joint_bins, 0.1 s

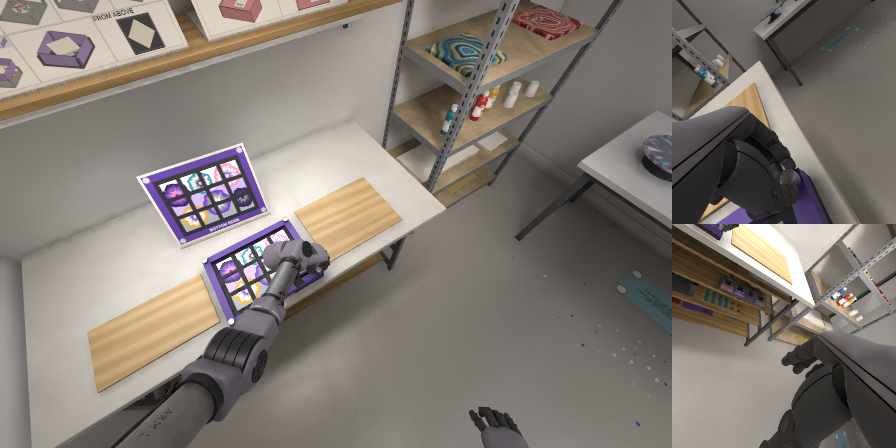R joints -50 14 133 0 -47 0, 214 -318 182, 0 -16 -99, 98 18 -3, 96, tips 15 -12 123, 26 105 124, 5 106 125, -16 106 122, -40 102 103. L joints 33 -4 39 30 -48 -59, 591 152 56, -1 0 -100, -71 71 0, 12, tips 14 -33 124, 22 -61 126, 5 -59 124, -12 -43 56, -28 -40 51. Torso joints 787. Base. Camera 228 14 956, 52 11 -85, 21 -98 0

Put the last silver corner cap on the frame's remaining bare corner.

128 128 128 128 128 128 255 128 128 128 128 128 128 128 128 128 128 128 128 128 128 128 128 128 129 128 128 128 1 127 132 129 128 125 129 128 127 128 128 128 128 128 128 128 128 128 128 128
